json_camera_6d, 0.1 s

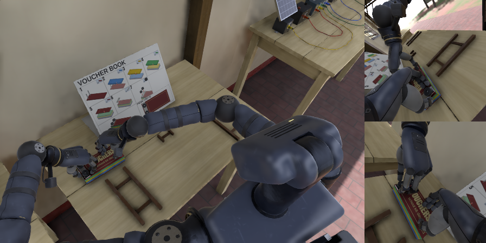R -279 125 992, -15 68 72, -94 -32 10, 34, tips 14 24 122, 21 72 125, 5 74 124, -12 75 122, -27 77 109. L -348 181 930, -7 60 79, -86 37 -36, 29, tips 15 -24 124, 24 -69 125, 6 -69 125, -10 -42 59, -22 -40 54. Base. Camera 928, 10 -63 -77
{"right": {"position": [-0.279, 0.125, 0.992], "rotation": [-0.303, 0.663, -0.685, -0.941, -0.323, 0.103], "gripper": 0.034, "thumb": [0.014, 0.024, 0.122], "index": [0.021, 0.072, 0.125], "middle": [0.005, 0.074, 0.124], "ring": [-0.012, 0.075, 0.122], "little": [-0.027, 0.077, 0.109]}, "left": {"position": [-0.348, 0.181, 0.930], "rotation": [0.512, 0.704, -0.493, -0.857, 0.373, -0.357], "gripper": 0.029, "thumb": [0.015, -0.024, 0.124], "index": [0.024, -0.069, 0.125], "middle": [0.006, -0.069, 0.125], "ring": [-0.010, -0.042, 0.059], "little": [-0.022, -0.040, 0.054]}, "base": [0.000, 0.000, 0.000]}

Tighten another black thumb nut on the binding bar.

{"right": {"position": [-0.281, 0.138, 1.012], "rotation": [-0.309, 0.661, -0.683, -0.940, -0.323, 0.113], "gripper": 0.033, "thumb": [0.015, 0.024, 0.123], "index": [0.021, 0.072, 0.125], "middle": [0.004, 0.073, 0.125], "ring": [-0.012, 0.075, 0.122], "little": [-0.027, 0.077, 0.109]}, "left": {"position": [-0.351, 0.181, 0.933], "rotation": [0.801, 0.507, -0.318, -0.595, 0.618, -0.514], "gripper": 0.028, "thumb": [0.015, -0.026, 0.124], "index": [0.024, -0.067, 0.125], "middle": [0.006, -0.066, 0.125], "ring": [-0.010, -0.041, 0.064], "little": [-0.021, -0.039, 0.058]}, "base": [0.000, 0.000, 0.000]}
